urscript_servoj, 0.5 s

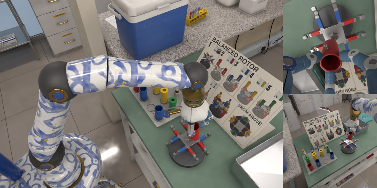R joints 43 20 -4 85 2 68 -62, 415 -356 1090, 9 -9 -99, 96 27 7, 33, tips 0 -23 147, 22 13 146, -21 12 146. Torso joints 522. Camera 8 -484 1741, 50 43 -76, 59 -81 -7
servoj([0.7431, 0.3481, -0.0617, 1.4801, 0.0298, 1.1857, -1.0789])
rq_move(196)
set_thumb([0.000, -0.023, 0.147])
set_index([0.022, 0.013, 0.146])
set_middle([-0.021, 0.012, 0.146])
set_torso([0.522])

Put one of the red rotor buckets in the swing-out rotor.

servoj([0.8367, 0.5422, -0.0852, 1.2131, 0.0415, 1.3921, -1.1894])
rq_move(223)
set_thumb([0.000, -0.014, 0.143])
set_index([0.011, 0.006, 0.142])
set_middle([-0.011, 0.007, 0.142])
